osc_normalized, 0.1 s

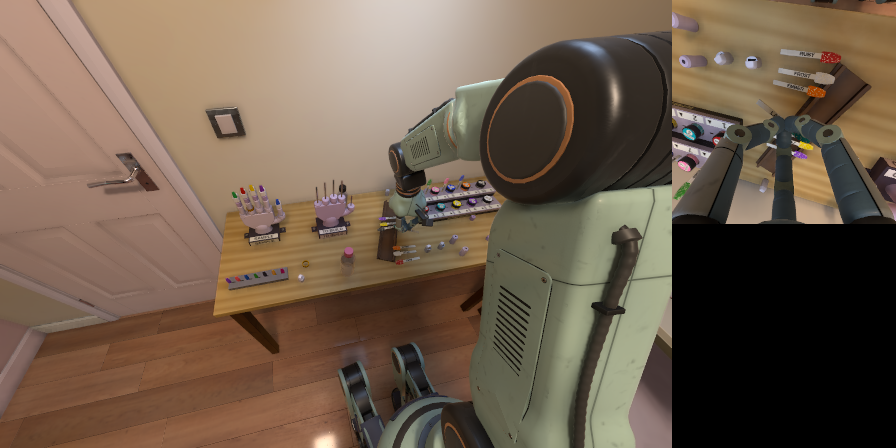R 434 -143 763, -4 -20 -98, 45 87 -20, 0, tips 0 -7 147, 7 4 147, -7 4 148. Base. Camera 83 187 1301, 61 -19 -77, -30 -95 0

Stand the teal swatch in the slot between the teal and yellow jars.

[0.028, -0.106, 0.043, 0.110, -0.095, -0.173, 1.00, 0.000, 0.000, 0.000, 0.000, 0.000, 0.000, 0.000, 0.000, 0.000, 0.000, 0.000, 0.000]
